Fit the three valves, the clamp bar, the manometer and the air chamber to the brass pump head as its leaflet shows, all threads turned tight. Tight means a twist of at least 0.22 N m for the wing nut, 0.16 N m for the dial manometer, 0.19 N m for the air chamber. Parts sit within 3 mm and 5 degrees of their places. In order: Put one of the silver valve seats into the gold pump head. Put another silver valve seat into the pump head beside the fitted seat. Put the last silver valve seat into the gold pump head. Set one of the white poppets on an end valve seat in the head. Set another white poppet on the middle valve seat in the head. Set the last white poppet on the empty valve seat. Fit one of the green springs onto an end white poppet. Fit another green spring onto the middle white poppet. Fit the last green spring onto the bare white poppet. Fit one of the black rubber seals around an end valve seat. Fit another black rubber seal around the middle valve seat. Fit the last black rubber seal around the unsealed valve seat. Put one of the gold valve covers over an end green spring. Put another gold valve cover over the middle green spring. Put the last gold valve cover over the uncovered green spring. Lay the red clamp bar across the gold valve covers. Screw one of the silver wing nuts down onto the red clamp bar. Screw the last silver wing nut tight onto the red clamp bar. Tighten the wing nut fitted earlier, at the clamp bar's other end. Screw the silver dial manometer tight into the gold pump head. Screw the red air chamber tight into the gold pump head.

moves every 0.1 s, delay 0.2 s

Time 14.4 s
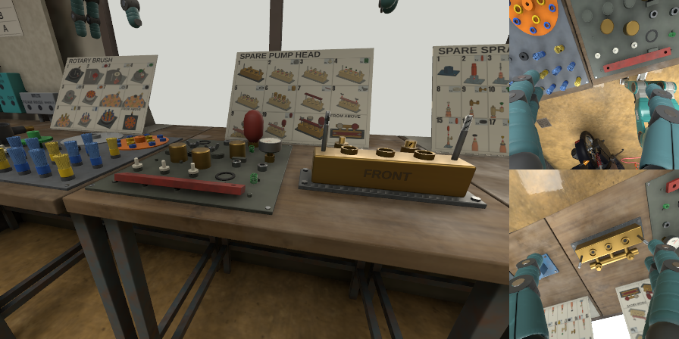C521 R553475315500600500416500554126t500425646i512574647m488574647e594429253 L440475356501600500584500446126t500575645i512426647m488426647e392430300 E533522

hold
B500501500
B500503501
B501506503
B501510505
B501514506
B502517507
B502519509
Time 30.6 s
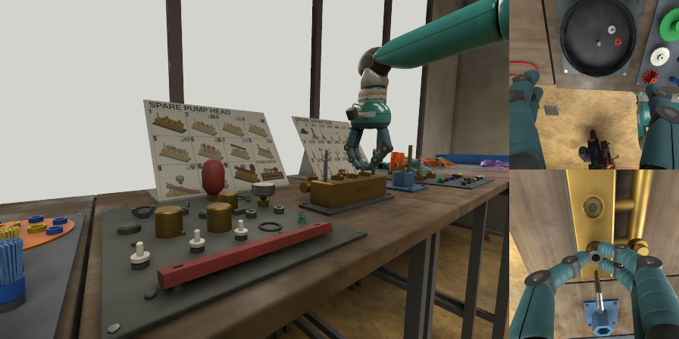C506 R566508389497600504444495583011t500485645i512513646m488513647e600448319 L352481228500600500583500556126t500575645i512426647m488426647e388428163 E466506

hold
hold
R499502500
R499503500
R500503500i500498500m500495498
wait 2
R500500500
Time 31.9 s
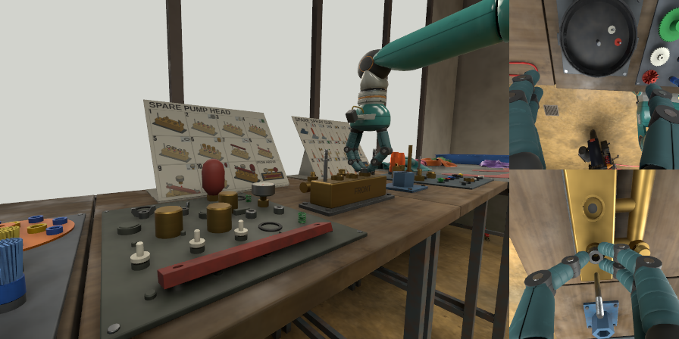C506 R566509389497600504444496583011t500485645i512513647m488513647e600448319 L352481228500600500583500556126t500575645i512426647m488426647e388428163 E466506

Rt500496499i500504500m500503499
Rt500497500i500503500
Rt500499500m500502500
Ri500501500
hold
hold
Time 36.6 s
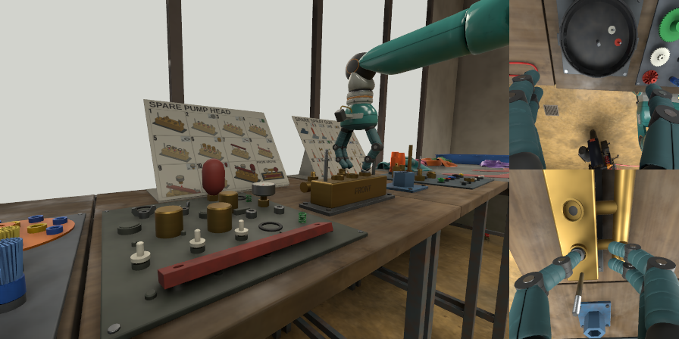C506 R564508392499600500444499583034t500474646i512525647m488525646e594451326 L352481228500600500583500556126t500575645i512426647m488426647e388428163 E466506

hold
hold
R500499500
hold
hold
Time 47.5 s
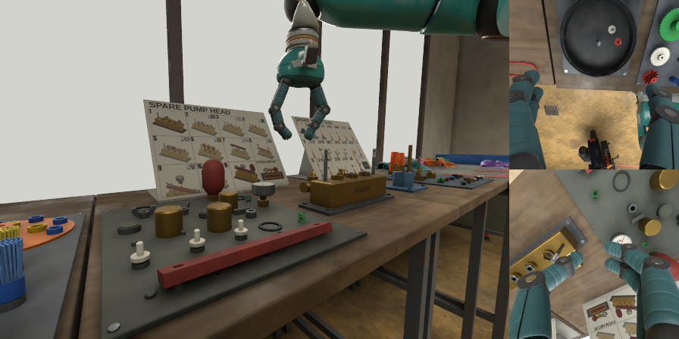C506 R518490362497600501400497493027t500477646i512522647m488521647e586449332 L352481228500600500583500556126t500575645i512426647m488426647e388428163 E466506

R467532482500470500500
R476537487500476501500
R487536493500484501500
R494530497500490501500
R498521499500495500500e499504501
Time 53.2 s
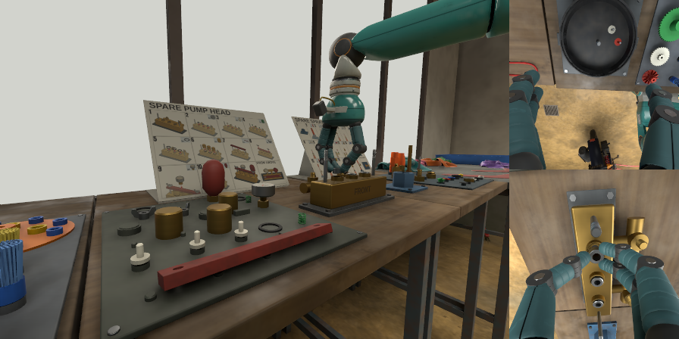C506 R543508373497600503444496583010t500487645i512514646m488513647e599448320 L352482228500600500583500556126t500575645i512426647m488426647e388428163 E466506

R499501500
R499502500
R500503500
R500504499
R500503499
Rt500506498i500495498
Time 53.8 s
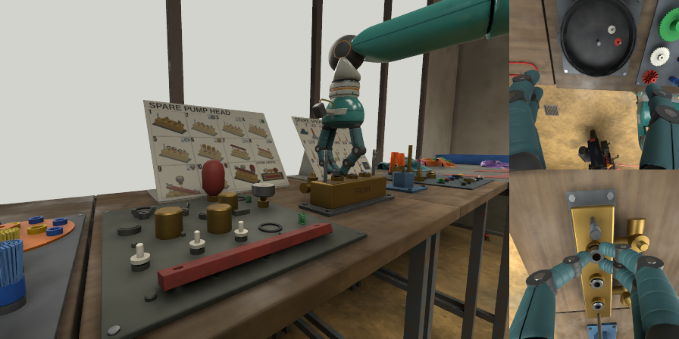C506 R543509373497600503444496583010t500487645i512514646m488513647e599448320 L352482228500600500583500556126t500575645i512426647m488426647e388428163 E466506

hold
hold
hold
R501499501
hold
R500500500
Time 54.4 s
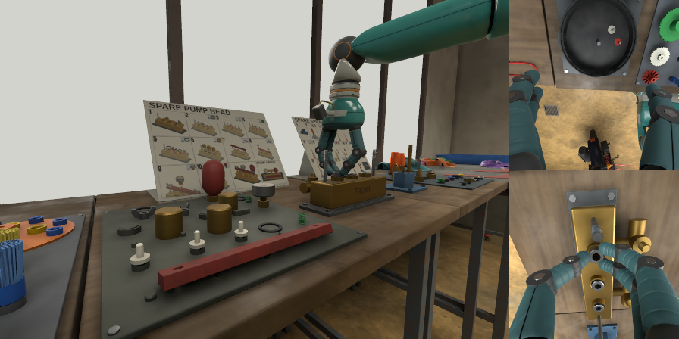C506 R543510373497600503444496583010t500487645i512514646m488513647e599448320 L352482228500600500583500556126t500575645i512426647m488426647e388428163 E466506

hold
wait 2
Rt500503499i500498499m500497499
Rt500499500i500499500m500499500
Rt500498500i500502500m500502500
Rt500497500i500503500m500503500
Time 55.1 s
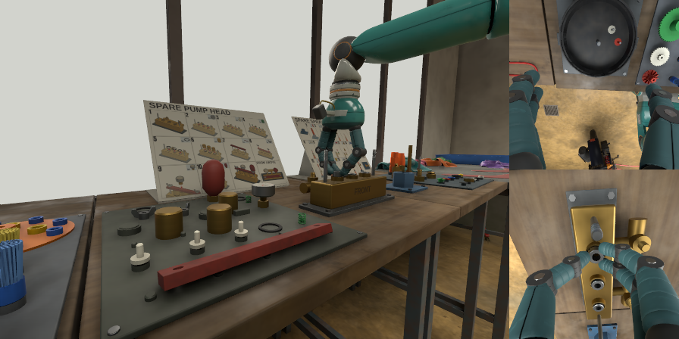C506 R543509373497600503444496583010t500486646i512514646m488513647e599448320 L352482228500600500583500556126t500575645i512426647m488426647e388428163 E466506

Rt500497500i500504500m500504500
hold
Rt500498500i500501500m500503500
hold
Rm500501500
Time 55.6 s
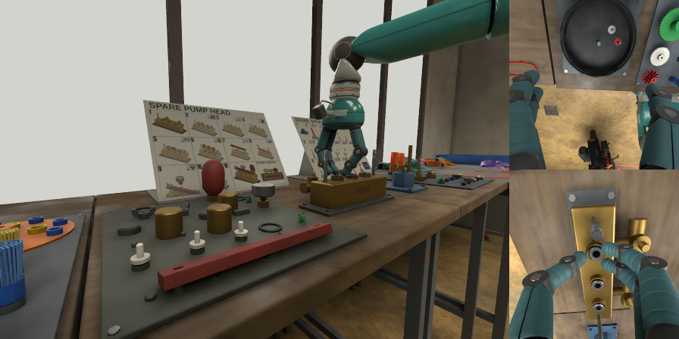C506 R543509373497600503444496583019t500482646i512518646m488517647e599448320 L352482228500600500583500556126t500575645i512426647m488426647e388428163 E466506

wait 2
R500494500
R500485500
R500474500
R499468498
R493469493
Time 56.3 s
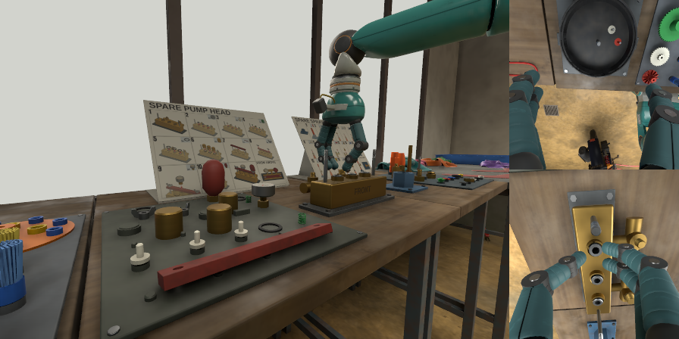C506 R543505373497600503444496583019t500481646i512518646m488518647e599447320 L352482228500600500583500556126t500575645i512426647m488426647e388428163 E466506

R484475487t500496500i500504501m500503500
R473485478m500504500
R463493469
R455498462i500502500
R450500458500500500500
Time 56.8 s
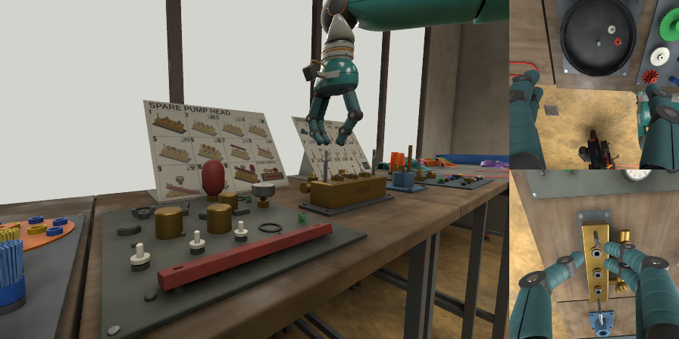C506 R534492366497600503444496583025t500478646i512520647m488520647e597447322 L352482228500600500583500556126t500575645i512426647m488426647e388428163 E466506

R447502456e471507525
R447504455
R447505455
R448507456
R448508456
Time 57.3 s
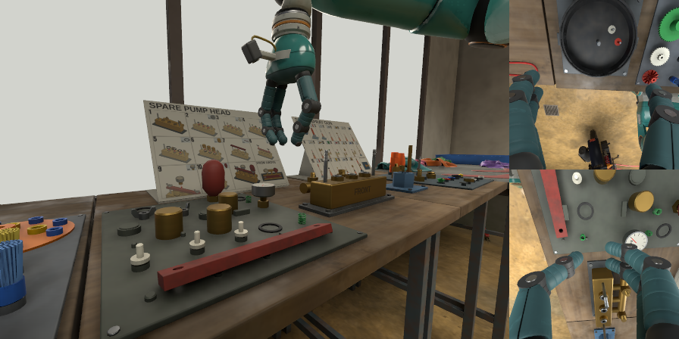C506 R507493343498600503444496583027t500478646i512522647m488522647e584451334 L352482228500600500583500556126t500575645i512426647m488426647e388428163 E466506

R448511456
R448515457e436507514
R451519458500500501500
R458523464
R466527471
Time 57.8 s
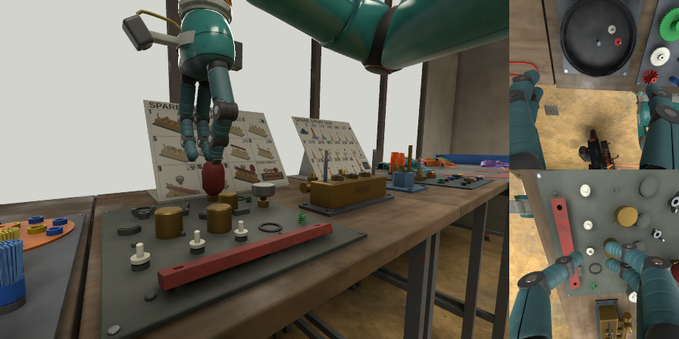C506 R482498321498600503444496583027t500478646i512522647m488522647e551456346 L352482228500600500583500556126t500575645i512426647m488426647e388428163 E466506

R479529482
R490527491
R496519497
R499511500
hold
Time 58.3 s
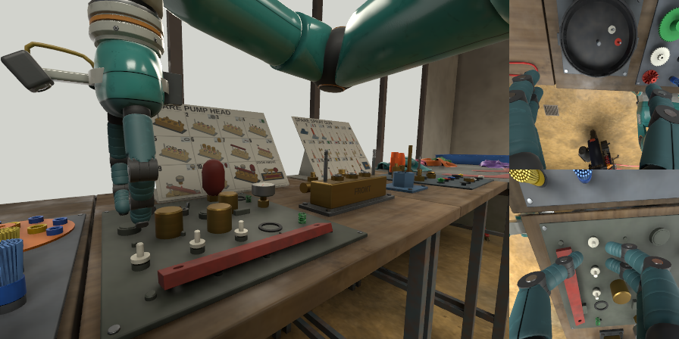C506 R466513308498600503444496583027t500478646i512522647m488522647e531463346 L352481228500600500583500556126t500575645i512426647m488426647e388428163 E466506

R500501500
hold
hold
R501504500t500501500i500499500m500499500
R501509500t500505499i500496499m500496499
R502515500500500499500t500503500i500497500m500497500
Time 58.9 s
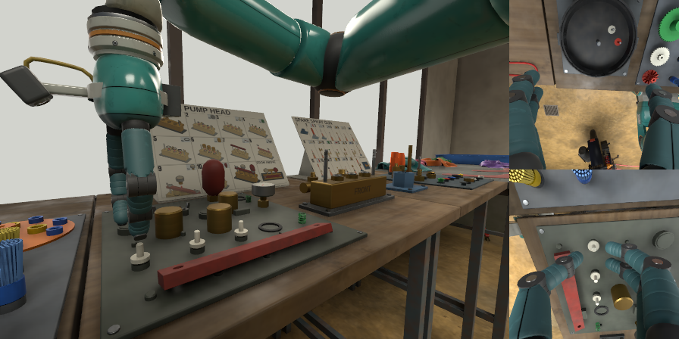C506 R466515308497600503444496583027t500478646i512522647m488522647e530465346 L352481228500600500583500556126t500575645i512426647m488426647e388428163 E466506

R502517499t500504499i500497499m500497499
R501516499t500499500i500499500m500499500
R500513500t500499500
R500510500
R500507500
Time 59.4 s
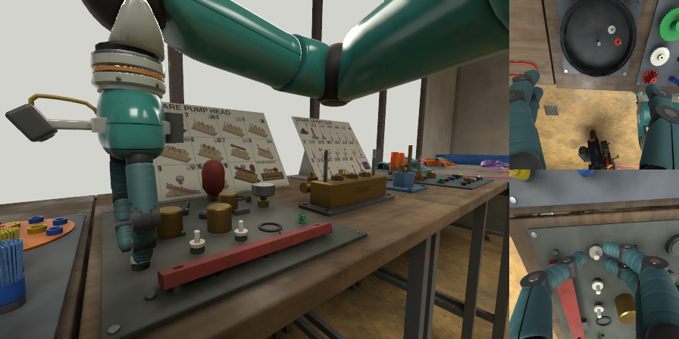C506 R467523308498600503444496583021t500481645i512518646m488519646e531469347 L352481228500600500583500556126t500575645i512426647m488426647e388428163 E466506

hold
hold
Rt500504500i500496500m500496500
Ri500495500m500495500
Rt500505500
Rt500504500i500495500m500495500
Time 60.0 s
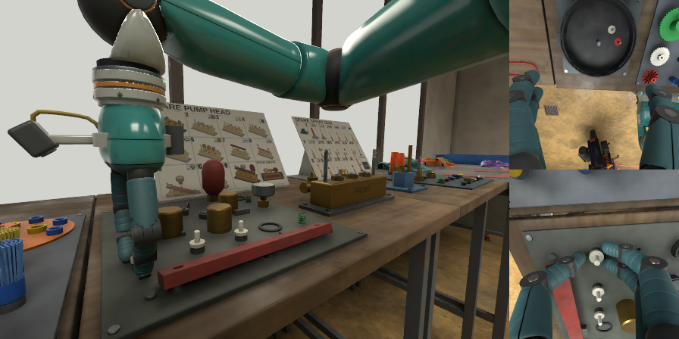C506 R467525308498600503444496583019t500482645i512517647m488517647e531471347 L352481228500600500583500556126t500575645i512426647m488426647e388428163 E466506

Rt500504500i500495500m500495500
Rt500499500i500498500m500495500
Rt500503499i500498499m500498499
Rt500506498i500496498m500497498
Rt500507497m500497498
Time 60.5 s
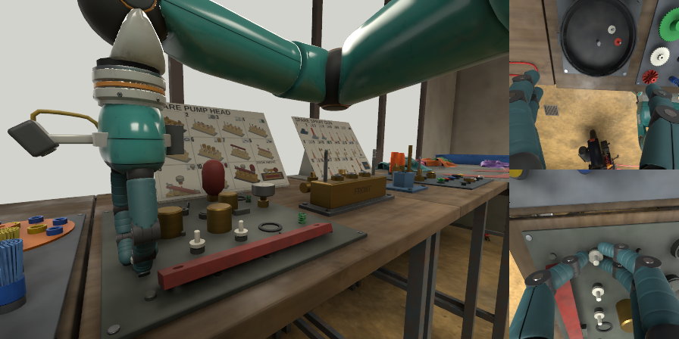C506 R467525308498600503444496583011t500485646i512513647m488512647e531471347 L352482228500600500583500556126t500575645i512426647m488426647e388428163 E466506

Rt500507497i500495498m500495498
hold
Rt500506498
hold
R500499500
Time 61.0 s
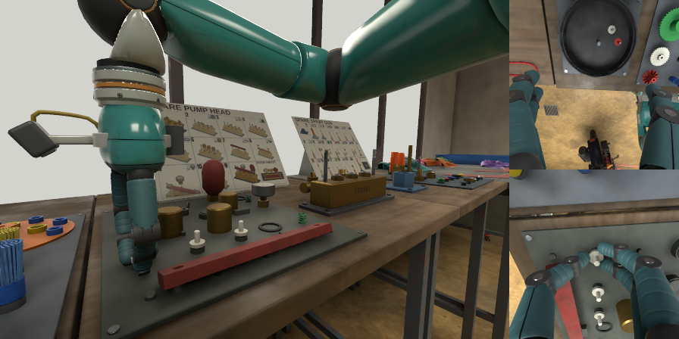C506 R467525308498600503444496583009t500486645i512512646m488513647e531471347 L352482228500600500583500556126t500575645i512426647m488426647e388428163 E466506

R500494500
R500487501
R503476502e503484500
R507468505e510478501
R515462512
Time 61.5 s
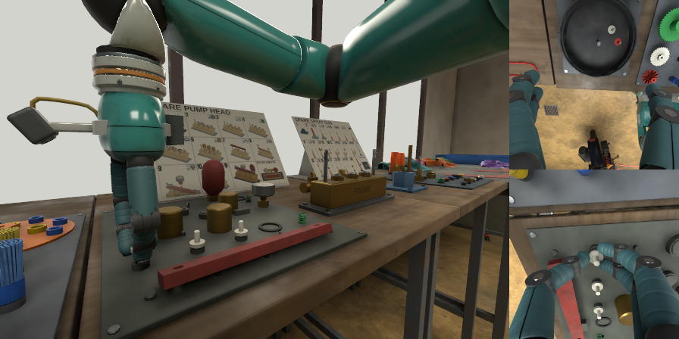C506 R467521308498600503444496583009t500486645i512512646m488513646e531470347 L352481228500600500583500556126t500575645i512426647m488426647e388428163 E466506

R525460520
R535463529
R543468536
R548475539
R550481541
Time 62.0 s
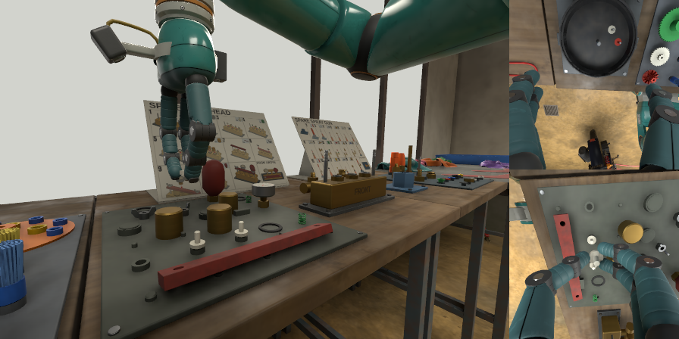C506 R480502318498600503444496583009t500486645i512512646m488513646e545458347 L352482228500600500583500556126t500575645i512426647m488426647e388428163 E466506

R551486542
R551488542
R552491542
R552493543
R552495543
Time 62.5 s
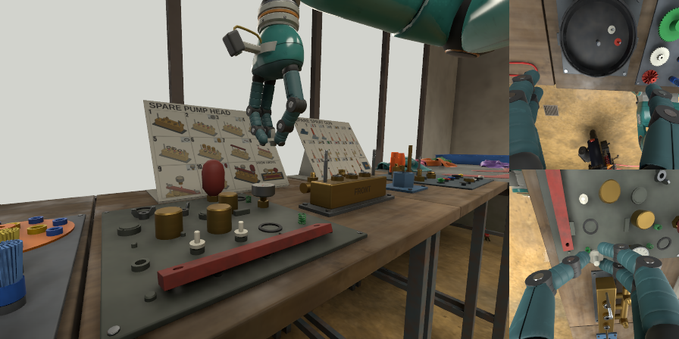C506 R504493338497600503444496583009t500486645i512512646m488513646e578453337 L352482228500600500583500556126t500575645i512426647m488426647e388428163 E466506

R551496542
R552497543
R553499543
R552501543
R551504542
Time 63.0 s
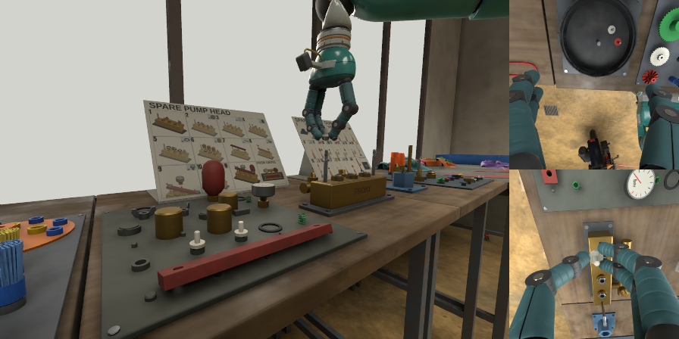C506 R535490364497600503444496583009t500486645i512512646m488513646e597447322 L352482228500600500583500556126t500575645i512426647m488426647e388428163 E466506

R549509540
R545515537
R535522529
R523526521
R512526511
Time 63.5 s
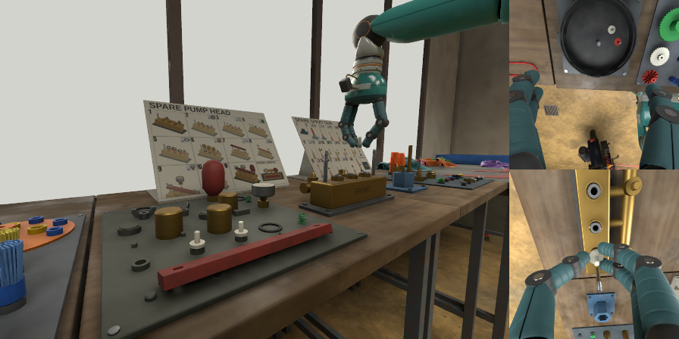C506 R561495385497600503444496583009t500486645i512512646m488513646e600446318 L352482228500600500583500556126t500575645i512426647m488426647e388428163 E466506

R505523504
R500516501
R499510500
hold
R500501500
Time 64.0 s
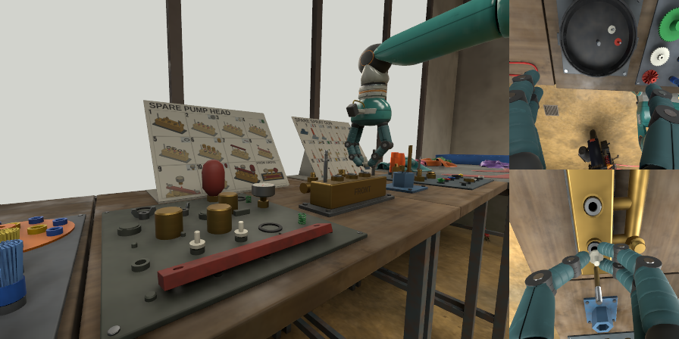C506 R566506389497600503444496583009t500486645i512512646m488513646e599447319 L352482228500600500583500556126t500575645i512426647m488426647e388428163 E466506

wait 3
R500501500
R500502500
R500504500
R500505500
R500505500
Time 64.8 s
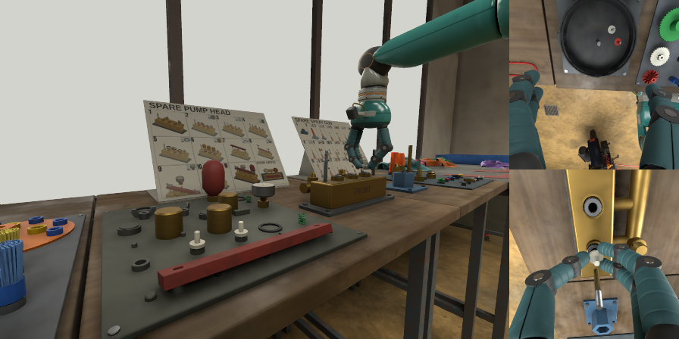C506 R566508389497600504444496583009t500486645i512512646m488513646e599447319 L352482228500600500583500556126t500575645i512426647m488426647e388428163 E466506

R500504500
hold
hold
hold
Rt500503499i500497499m500497499
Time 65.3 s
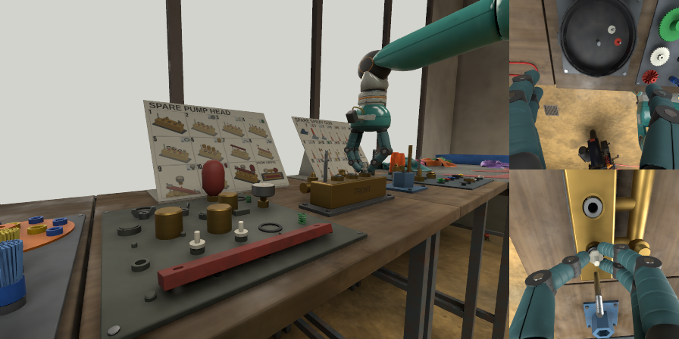C506 R566510389497600504444496583009t500486645i512512646m488513646e599447319 L352482228500600500583500556126t500575645i512426647m488426647e388428163 E466506

Rt500501500i500499500m500499500
Rt500498500i500502500m500502500
Rt500497500i500503500m500503500
Rt500497500i500504500m500504500
hold
hold
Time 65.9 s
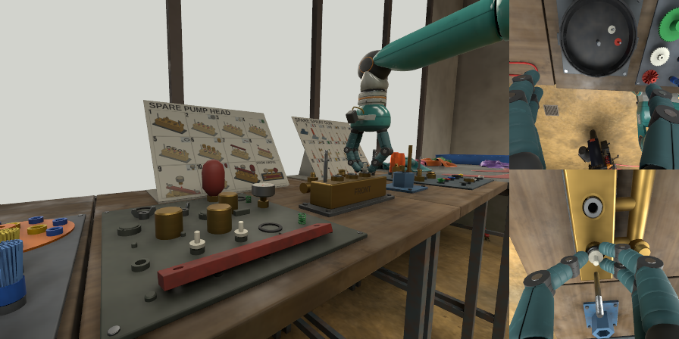C506 R566510389497600504444496583013t500484645i512514647m488514647e599447319 L352482228500600500583500556126t500575645i512426647m488426647e388428163 E466506

Rt500499500
Ri500501500m500501500
Rt500499500
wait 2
R500494500
R500487500
R496479497
R490473492500501500500
